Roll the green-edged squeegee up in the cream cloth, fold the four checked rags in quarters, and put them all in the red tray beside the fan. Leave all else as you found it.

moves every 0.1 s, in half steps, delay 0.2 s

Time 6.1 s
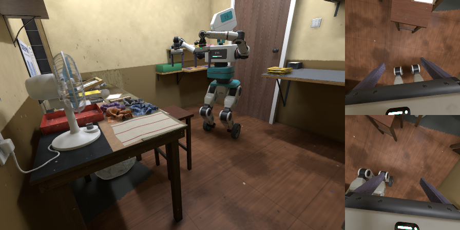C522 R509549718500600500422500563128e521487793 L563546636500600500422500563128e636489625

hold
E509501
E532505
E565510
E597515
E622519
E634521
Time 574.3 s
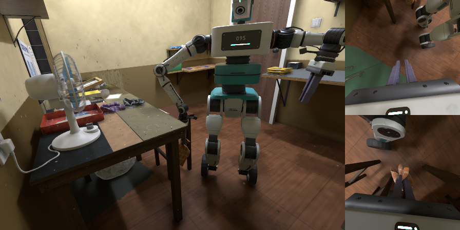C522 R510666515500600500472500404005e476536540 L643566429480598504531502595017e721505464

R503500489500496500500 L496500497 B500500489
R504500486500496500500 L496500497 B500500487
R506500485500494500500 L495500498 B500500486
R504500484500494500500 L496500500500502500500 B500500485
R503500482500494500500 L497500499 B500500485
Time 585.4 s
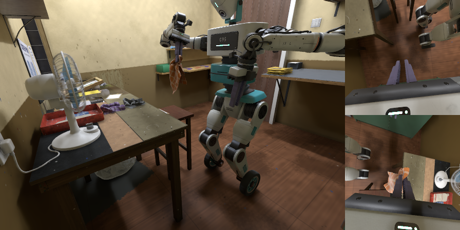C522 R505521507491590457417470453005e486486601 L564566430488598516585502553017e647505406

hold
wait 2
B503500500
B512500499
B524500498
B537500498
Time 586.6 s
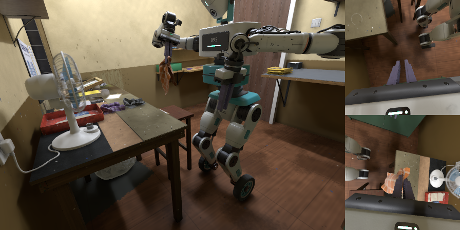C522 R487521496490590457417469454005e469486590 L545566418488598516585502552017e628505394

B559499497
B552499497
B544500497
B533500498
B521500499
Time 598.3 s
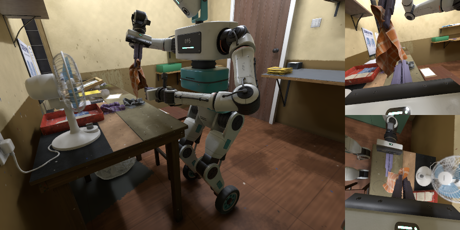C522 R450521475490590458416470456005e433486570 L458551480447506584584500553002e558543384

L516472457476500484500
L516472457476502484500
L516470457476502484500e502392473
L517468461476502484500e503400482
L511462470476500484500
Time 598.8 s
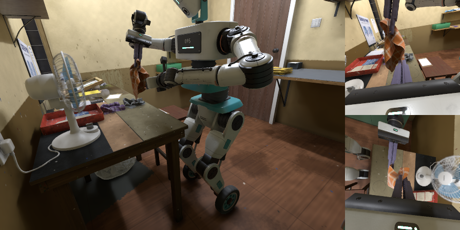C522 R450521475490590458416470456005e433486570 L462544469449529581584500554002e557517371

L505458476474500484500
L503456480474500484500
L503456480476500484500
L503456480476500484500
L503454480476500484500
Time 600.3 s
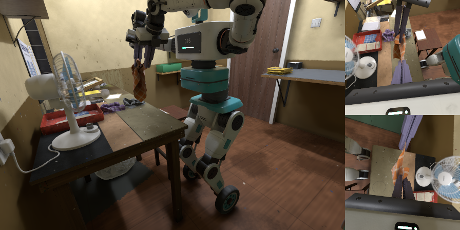C522 R450521474490590457416469456005e433486570 L466519454468580551584500554002e549471376

hold
hold
hold
hold
hold
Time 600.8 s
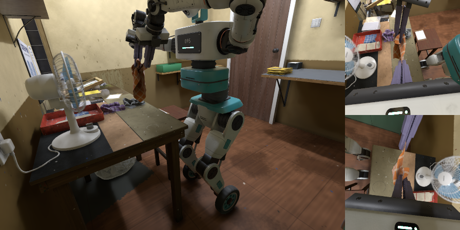C522 R450521474490590457416469456005e433486570 L466519454468580551584500554002e549471376

hold
hold
hold
hold
hold
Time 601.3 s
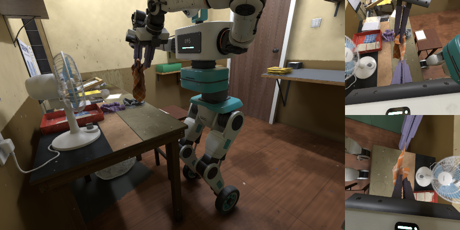C522 R450521474490590457416469456005e433486570 L466519454468580551584500554002e549471376

hold
hold
hold
hold
hold
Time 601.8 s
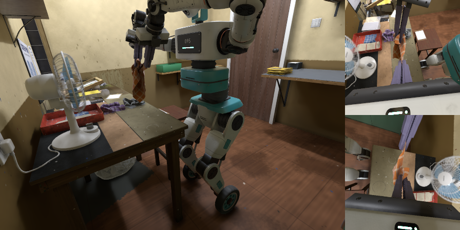C522 R450521474490590457416469456005e433486570 L466519454468580551584500554002e549471376

R499502502502500501540
R499502502502500501540
R499502504502500501540
R499502502500500500530
R500500500500500500500
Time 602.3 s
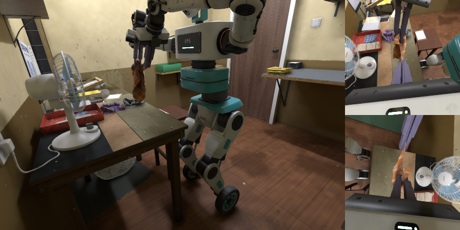C522 R450521474490590457416470456020e433486569 L466519454468580551584500554002e549471376

hold
hold
hold
hold
hold
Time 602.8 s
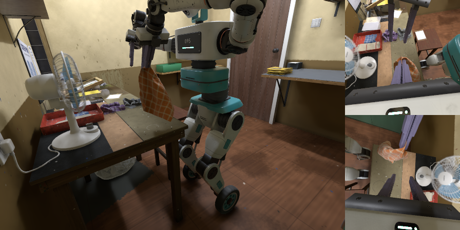C522 R450521475490590458416470456050e433486570 L466519454468580551584500554002e549471375

hold
R500496506498498499500 L500498500
R498490512496498499500 L501496498498500499500
R497486518493496495500 L501494498496500499500
R495486524492494493500 L501492498494500498500
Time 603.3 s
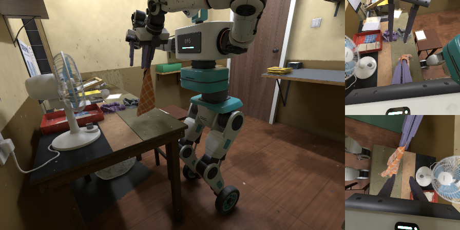C522 R450521475490590457416470455050e434487570 L466518454468580551584500554002e549471375

R489498528487494489500 L500490500495500496500
R482512532483494483500 L500488500493500495500
R476520536482494480500 L501488498493500495500
R473522537480494480500 L503486499493500495500
R476522536477494481500 L503486499491500495500
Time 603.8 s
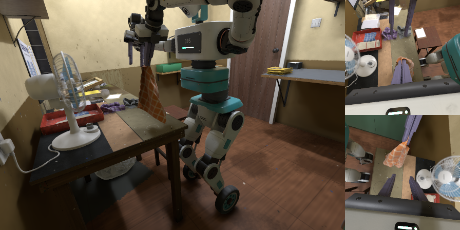C522 R448519482501585448415473454050e439492585 L466516453470583547584500554002e547468377

R478524535480494480500 L501486498491500495500
R481530529481494478500 L501488498493500495500
R484536520480494480500 L501492498495500496500
R492542510482494480500 L500496500495500496500
R499548504482494478500 L500496500494500498500
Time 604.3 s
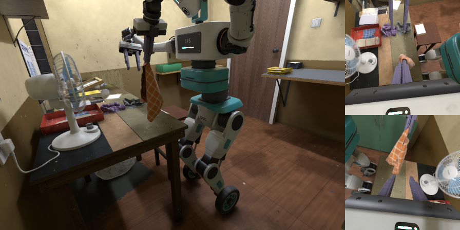C522 R441526491520571433413481454050e454498604 L467512453474587541584500554002e544464380

R500552500481494478500 L500498500494500498500
R500552500481494478500 L500498500495500496500
R500550500482494478500 L498498499
R500550500482494478500 L500498500496500499500
R500550500482492478500 L500498500494500498500
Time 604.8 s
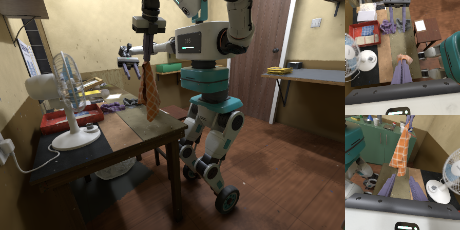C522 R440539493537552423413491452050e457500607 L467512453477590537584500554002e542461383

R499548502482492480500 L500498500495500496500
R499538502487496484500 L500498500497500497500
R500526500492498488500
R502512501496498494500
R500504500
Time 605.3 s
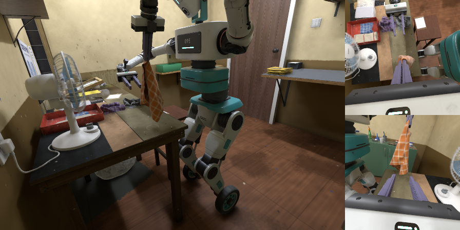C522 R440552493550530419415499447050e453508602 L467511453479592533584500554002e540459385

hold
hold
hold
R500500500
hold
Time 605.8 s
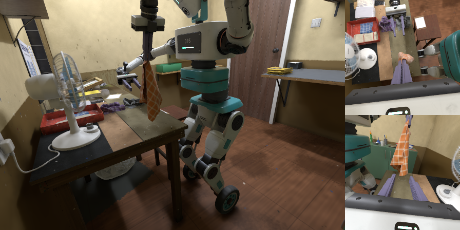C522 R440554493551527419415500447050e452510601 L467511453479592533584500554002e540459385

hold
hold
hold
hold
hold
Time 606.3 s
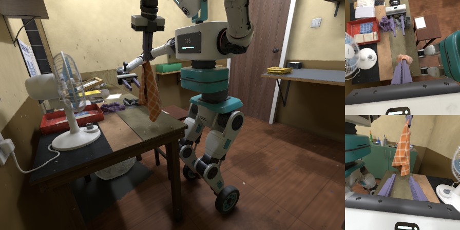C522 R440554493551528419415500447050e452510601 L467511453479592533584500554002e540459385

hold
hold
hold
hold
hold
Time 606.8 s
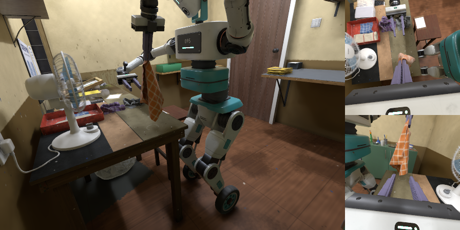C522 R440554493551528419415500447050e452510601 L467511453479592533584500554002e540459385

hold
hold
hold
hold
hold
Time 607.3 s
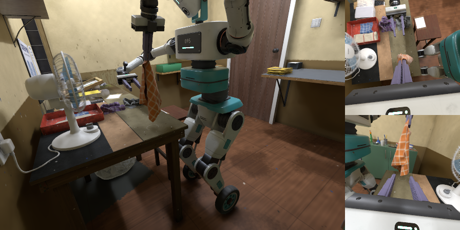C522 R440554493551528419415500447050e452510601 L467511453479592533584500554002e540459385

hold
hold
hold
hold
hold
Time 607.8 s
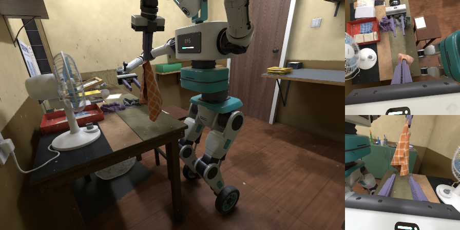C522 R440554493551528419415500447050e452510601 L467511453479592533584500554002e540459385

hold
hold
hold
hold
hold
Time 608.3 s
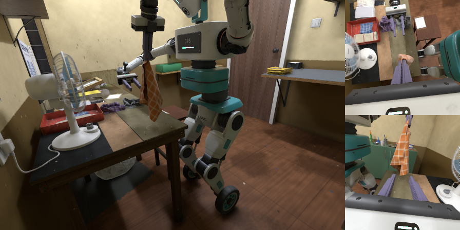C522 R440554493551528419415500447050e452510601 L467511453479592533584500554002e540459385

hold
hold
hold
hold
hold
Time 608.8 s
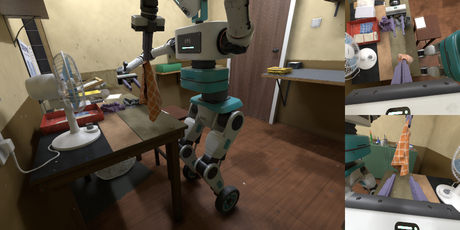C522 R440554493551528419415500447050e452510601 L467511453479592533584500554002e540459385

hold
hold
hold
hold
hold
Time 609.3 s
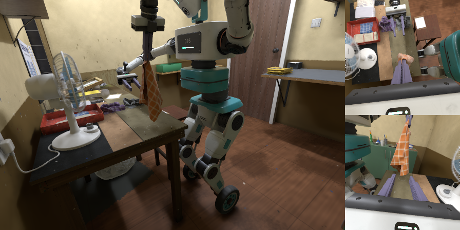C522 R440554493551528419415500447050e452510601 L467511453479592533584500554002e540459385

hold
hold
hold
hold
hold
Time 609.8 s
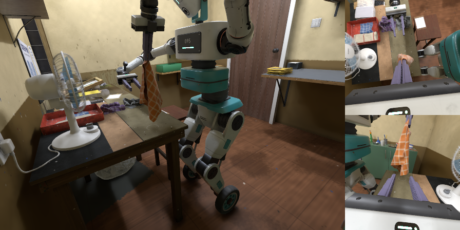C522 R440554493551528419415500447050e452510601 L467511453479592533584500554002e540459385

hold
hold
hold
hold
hold
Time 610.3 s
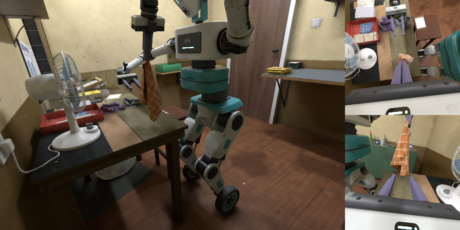C522 R440554493551528419415500447050e452510601 L467511453479592533584500554002e540459385

hold
hold
hold
hold
hold
hold
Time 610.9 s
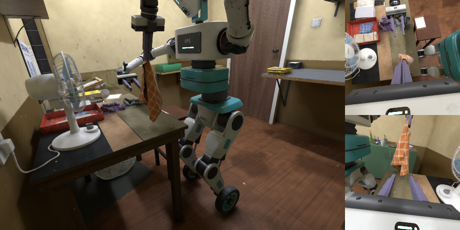C522 R440554493551528419415500447050e452510601 L467511453479592533584500554002e540459385

hold
hold
hold
R501502498498502499495 L500498500500496500500
R503502497498504499500 L500496500500492500500
R506504496498508499500 L500496500500486500500e509484505
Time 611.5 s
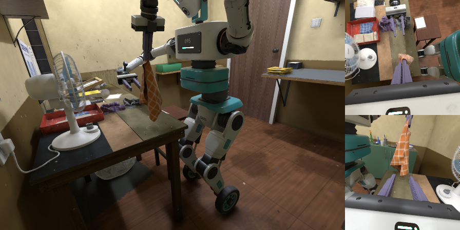C522 R440554493551528419415500447050e452510601 L467511453479592533584500554002e540459385

R507504494498510499495 L500494500500484500500
R507504494496510499500 L500494500500482500500
R505504493496508499500 L498494499500482500500
R505506491496508499500e510506508 L498494499500482500500
R507504492496510499500e517512513 L500494500500482500500
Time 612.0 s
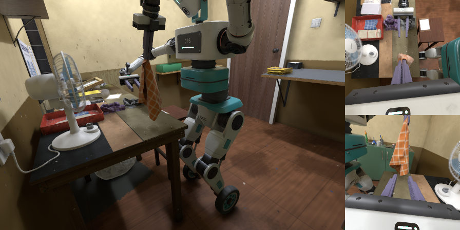C522 R441555491546525415412500453040e454509603 L467510453475592530577500564002e542456386

R507504494496510499500e517512513 L500494500500482500500
R507504494496510499500e515514510 L500494500500482500500
R505504491496510499500e515514510 L500494500500482500500
R507506494498508499500e517514511 L502494501500482500500
R507504494496508499500e516516508 L500494500500480500500
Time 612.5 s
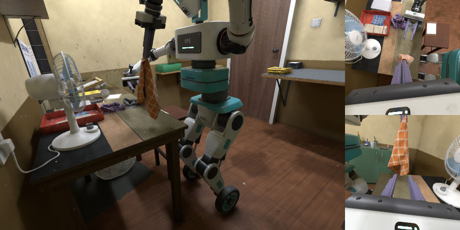C522 R443556489538521410408499461040e458511606 L467508453470592526565500576002e544453387

R505504493496510499500e516514508 L500494500500480500500
R505504493496510499500e516514508 L500494500500482500500
R507504494496510499500e516512508 L500494500500482500500
R506504489496510499500e513514505 L500494500500482500500
R506504485498508499500e510516502 L500494500500482500500
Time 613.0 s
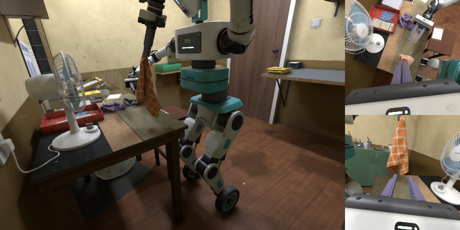C522 R445557488530518407405499469040e462515608 L467506453466592520550500587002e546448390

R504502482498508499500 L500494500500482500500
R504502484496508499500 L500494500500482500500
R504504484496510499500 L500492500500482500500
R506504485496510499500e515522501 L500492500500482500500
R506502485496508500500e518526503 L500494500500482500500
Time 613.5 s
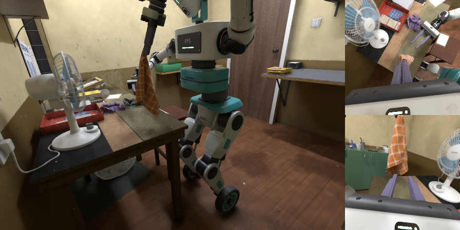C522 R446558484523515404403500477040e465519609 L467505453463592514534500594002e548444393

R504502484496508500500e517526500 L500494500500482500500
R504502484498508499500e515524499 L500494500500482500500
R504502484498510499500e517524500 L501494498500482500500e505482521
R506502485496510499500e518526498 L500494500500482500500
R505502487496508499500e519528496 L500494500500482500500
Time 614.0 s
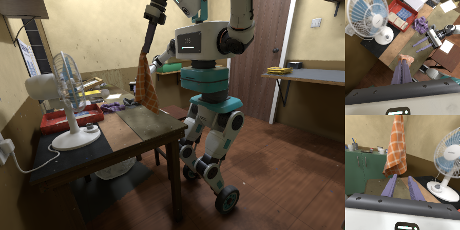C522 R447559479515512402401500485040e469526609 L467503453461592507518500598002e548440397

R504502484496508500500e519528494 L500494500500482500500
R504502484497508501500e519526494 L500494500500482500500
R504504489498506499500 L500496500500486500500
R503502493498506499500 L500496500500490500500
hold
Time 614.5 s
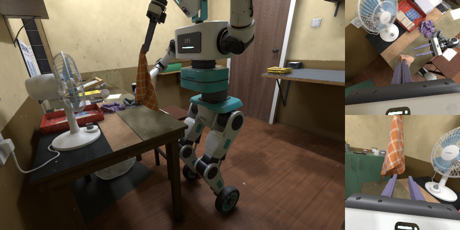C522 R449559475506509401400499494040e474533608 L467501453461592500500500600002e549436402

hold
hold
hold
hold
hold
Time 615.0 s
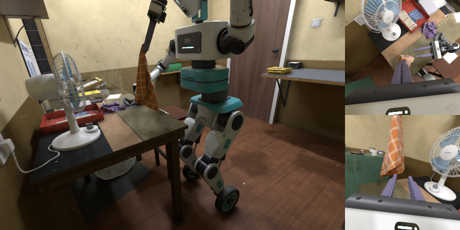C522 R449559474504508400400500496040e476535608 L467501453461592499496500600002e549435404

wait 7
Re504506500 L498500499503494499500
R501500503500498500500 L499500497503488499500
Re506506500 L499500497505482498500
R500498504500496500500 L496498499507476498500
R502498505e506504500 L496500499509474499500
R502498505500498500500e509506499 L496500499507476498500
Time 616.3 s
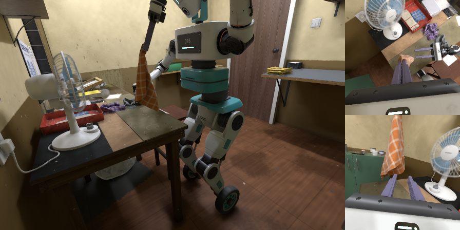C522 R449559475505508400400499495040e477536608 L467501452462592498488497599002e549435405

R502498505500498500500e507506498 L497500497507476498500
R500498504500496500500e504504500 L497500497510476497500
R500498504e504504500 L496500499510476497500
R500498504500496500500e504504500 L496500499507476498500
R502498505e507506498 L496500499507476498500
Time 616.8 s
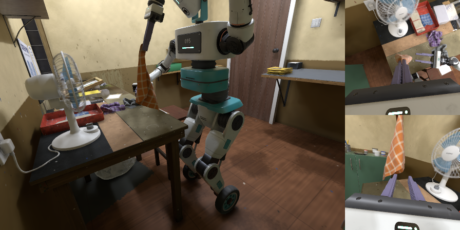C522 R450559476508508401400500492040e478537608 L466501452464593496465490593002e548433408

R502498505500498500500e507506498 L497498497507476498500
R503498503500498500500e506506500 L499500497507476498500e495502502
R501498503500496500500e505506498 L498500499507476498500e489508496
R500498504e505506498 L496500499509474499500
R500498504500498500500e507504498 L496500499510474497500
